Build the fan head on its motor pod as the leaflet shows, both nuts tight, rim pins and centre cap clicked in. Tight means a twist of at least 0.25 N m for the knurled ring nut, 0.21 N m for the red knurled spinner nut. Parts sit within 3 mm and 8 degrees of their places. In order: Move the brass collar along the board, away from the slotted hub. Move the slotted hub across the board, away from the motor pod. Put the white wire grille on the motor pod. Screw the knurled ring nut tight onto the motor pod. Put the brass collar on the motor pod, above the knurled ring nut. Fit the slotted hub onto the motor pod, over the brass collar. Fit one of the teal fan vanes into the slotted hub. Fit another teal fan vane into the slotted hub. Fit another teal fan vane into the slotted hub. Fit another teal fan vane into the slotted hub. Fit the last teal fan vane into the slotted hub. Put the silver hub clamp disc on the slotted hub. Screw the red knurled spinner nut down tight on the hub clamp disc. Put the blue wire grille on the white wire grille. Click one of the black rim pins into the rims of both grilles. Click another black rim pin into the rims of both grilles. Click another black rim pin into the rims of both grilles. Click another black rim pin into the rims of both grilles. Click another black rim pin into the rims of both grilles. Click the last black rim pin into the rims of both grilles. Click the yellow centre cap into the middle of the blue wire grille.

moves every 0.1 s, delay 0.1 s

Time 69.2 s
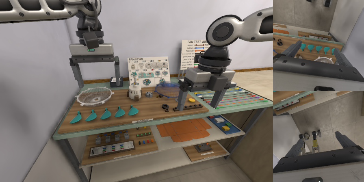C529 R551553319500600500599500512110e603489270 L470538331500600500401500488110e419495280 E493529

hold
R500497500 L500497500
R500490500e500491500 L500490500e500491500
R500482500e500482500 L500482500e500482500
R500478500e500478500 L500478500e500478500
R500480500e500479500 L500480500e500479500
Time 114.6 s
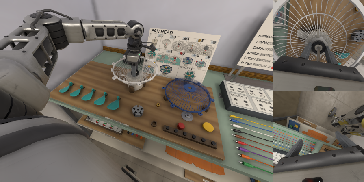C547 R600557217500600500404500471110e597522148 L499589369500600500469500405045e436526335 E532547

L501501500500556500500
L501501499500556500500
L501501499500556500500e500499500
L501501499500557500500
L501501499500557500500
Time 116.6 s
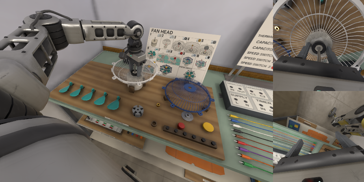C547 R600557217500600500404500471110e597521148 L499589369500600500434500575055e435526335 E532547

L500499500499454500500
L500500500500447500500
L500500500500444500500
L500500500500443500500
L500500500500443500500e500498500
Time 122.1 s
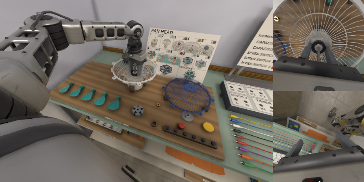C547 R600557217500600500404500471110e597521148 L499589369500600500427500569045e436527335 E532547

hold
hold
L500500499500500500500
hold
L500500499500500500510
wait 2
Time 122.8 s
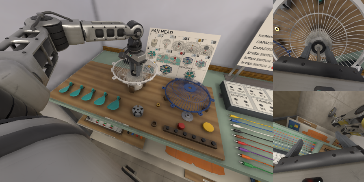C547 R600557217500600500404500471110e597521148 L499589369500600500438500578047e436527335 E532547

hold
L500500501500497500500
L500500500500483500500
L500500500500467500500
L499501500500454500500
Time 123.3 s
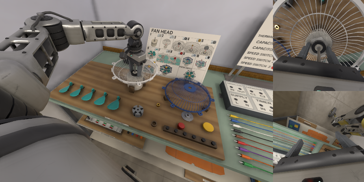C547 R600557217500600500404500471110e597521148 L499589369500600500430500572055e436527335 E532547

L500500500500447500500e501495500
L500500500500444500500
L500499500500443500500
L500500500499443500500
L500500500499443500500
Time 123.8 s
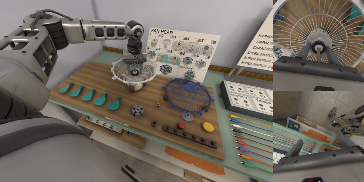C547 R600557217500600500404500471110e597521148 L499589369500600500401500485055e436526335 E532547

L500500500500443500500
L500500500500443500500
L500500500500444500500e501495500
L500500500500444500500
L500500500500443500500
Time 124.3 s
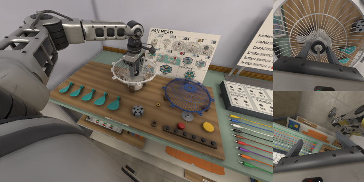C547 R600557217500600500404500471110e597521148 L499589369500600499464499407055e436525335 E532547

L500500500500443500500
L500500500500443500500
L500500500500443501500
L500500500500443501500
L500500500500443500500e500498500
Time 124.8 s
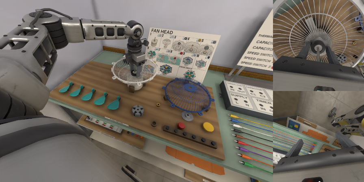C547 R600557217500600500404500471110e597521148 L499589369500600500564500423055e436525335 E532547

L500500500500443500500
L500500500500443500500
L501500500500443500500
L500500500500443500500e501495500
L500500500500443500500
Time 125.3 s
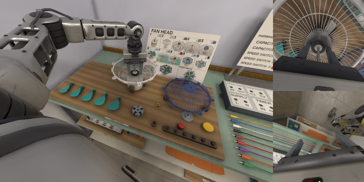C547 R600557217500600500404500471110e597521148 L499589369500600500599500517055e436525335 E532547

L500500500500445500500
L500500500500451501500
L500500500500459501460
L500500500500476500460
L500500500500491500460
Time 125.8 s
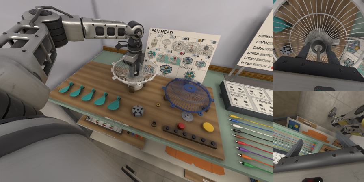C547 R600557217500600500404500471110e597521148 L499589369500600500545500590046e436524335 E532547

L500500500500498500490
L500500500500503500490
L500500500500517500490
L500500500500533500500
L500500500500546500500
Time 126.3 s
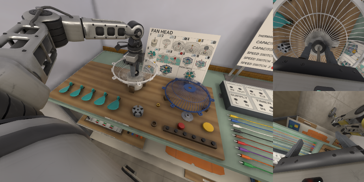C547 R600557217500600500404500471110e597521148 L499589369500600500552500585044e436524335 E532547

L500500500500553500500
L500500500500556500500e500500500
L500500500500557500500
L500500500500557500500
L500500500500557500500
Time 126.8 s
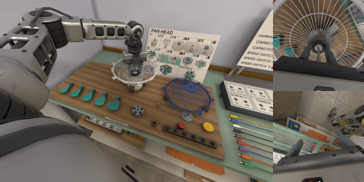C547 R600557217500600500404500471110e597521148 L499589369500600500599500514044e436524335 E532547

L501500500500557500500e500500500
L501500500500557500500
L501500500499557500500
L501500500499557500500
L501500500500557500500e501498500
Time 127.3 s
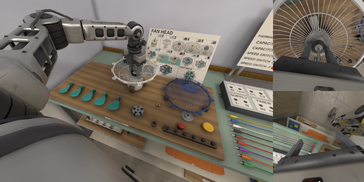C547 R600558217500600500404500471110e597521148 L499590369500600500561500421044e436526335 E532547

L501500500500557499500
L502500500500557500500
L502500500500557500500
L502500499500557500500
L501500499499557500500
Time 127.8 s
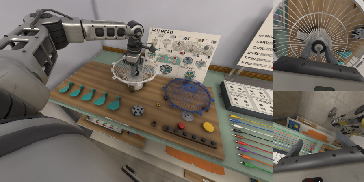C547 R600557217500600500404500471110e597521148 L499589369500600500462500408044e436525335 E532547

L501500499499558500500
L501500499499558500500e501498500
L501500499499557500500
L501500499499557500500
L501500499499557500500
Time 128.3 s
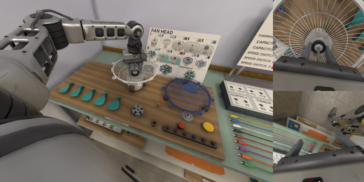C547 R600557217500600500404500471110e597521148 L499589369500600500401500488044e436526335 E532547

L500500499499556500500
L500500499500550500500
L500500499500541500500
L500500499500524500500
hold
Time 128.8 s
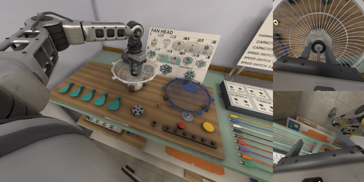C547 R600557217500600500404500471110e597521148 L499589369500600500432500573044e436527335 E532547

hold
L500500499500500500500
L500500499500500500511
hold
hold
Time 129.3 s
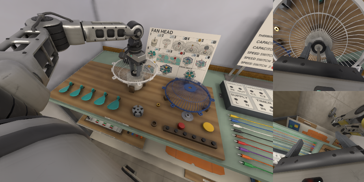C547 R600557217500600500404500471110e597521148 L499589369500600500438500578055e436527335 E532547

hold
L499500500500497500500
L499500500500483500500e500497500
L500500500500468500500
L501500500500455500500
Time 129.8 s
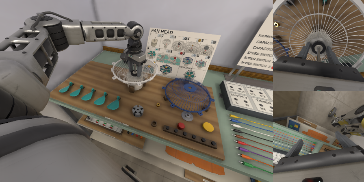C547 R600557217500600500404500471110e597521148 L499590369500600500425500567055e435527335 E532547

L500500500500447500500
L500500500500444500500e501496500
L500500500500443500500
L500500500500443500500
L500500500500443500500
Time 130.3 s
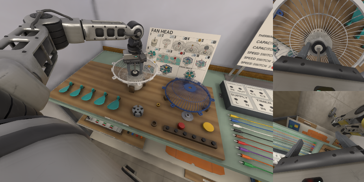C547 R600557217500600500404500471110e597521148 L499589369500600500403500475055e436526335 E532547

L500500500500443500500
L500500500500443500500
L500500500500443500500
L500500500500443500500e501496500
L500500500500443500500
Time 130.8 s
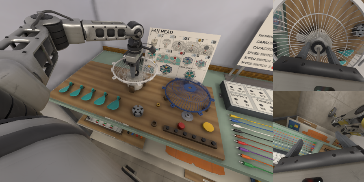C547 R600557217500600500404500471110e597521148 L499589369500600500474500403055e436526335 E532547

L500499500500443500500
L500500500500443500500
L500500500500443500500
L500500500500443500500
L500500500500443500500e500497500
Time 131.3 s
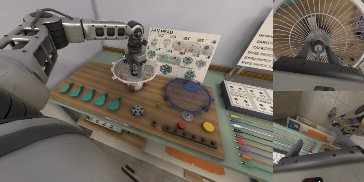C547 R600557217500600500404500471110e597521148 L499589369500600500571500430055e436525335 E532547

L500501500500444500500
L500500500500444500500
L500500500500443500500
L500500500500443501500
L500500500500443501500e502495500
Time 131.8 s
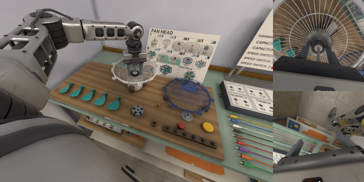C547 R600558217500600500404500471110e597521148 L499590369500600500596500527055e436525335 E532547

L500500500500444500500
L500499500500450500500
L500500500500459500460
L500500500500476500460
L500500500500492500460
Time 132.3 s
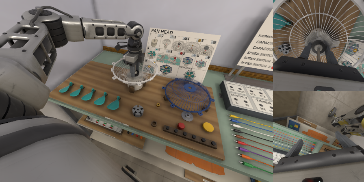C547 R600557217500600500404500471110e597521148 L499590369500600500538500592044e436524335 E532547

L500500500500499500490
L500500500500503500490
L500500500500516500490
L500500500500532500500
L500500500500545500500
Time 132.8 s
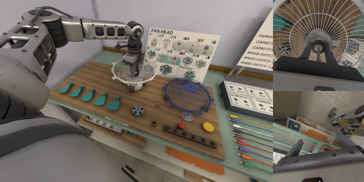C547 R600557217500600500404500471110e597521148 L499590369500600500552500586044e436524335 E532547

L500500500500552500500
L500500500500555500500e500500500
L500501500500556500500
L500501500500556500500
L500500500500556500500
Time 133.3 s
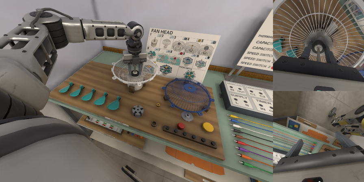C547 R600557217500600500404500471110e597521148 L499590369500600500600500505044e436525335 E532547

L500500500500556500500e500500500
L501500500500556500500
L501500500500556500500
L501500500500556500500
L501500500500556500500
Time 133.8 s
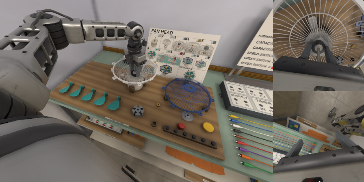C547 R600557217500600500404500471110e597521148 L499590369500600500556500417044e436526335 E532547

L501500500500556500500e501498500
L501500500500556500500
L501500500500556500500
L501500500500556500500
L501500499500556500500
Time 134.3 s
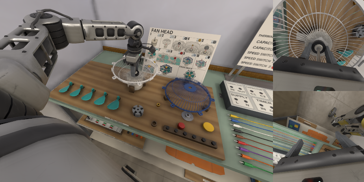C547 R600557217500600500404500471110e597521148 L499590369500600500457500410044e436525335 E532547

L501500499500556500500
L501500499500556500500e500499500
L501500499500556500500
L501500499500556500500
L501500499499558500500
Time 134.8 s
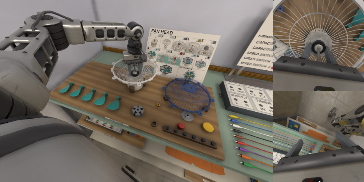C547 R600557217500600500404500471110e597521148 L499590369500600500401500488044e436526335 E532547

L501500499499558500500
L502500500500552500490
L502500500500541500490
L502500500500529500490e501498500
L502500499500520500490
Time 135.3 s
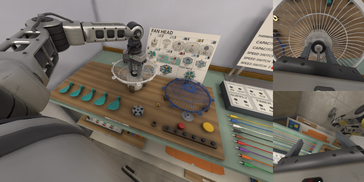C547 R600557217500600500404500471110e597521148 L499590369500600500424500565046e436528335 E532547

L502500499500514500490
L502500499500511500490
hold
L502500499500504499500
hold
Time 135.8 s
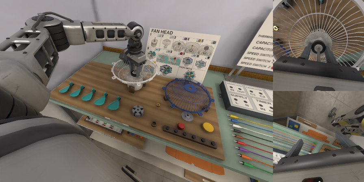C547 R600558217500600500404500471110e597521148 L499590369500600500436500577044e436527335 E532547

hold
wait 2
L501500499499502500510
L501500499499501500507
hold
L500500500
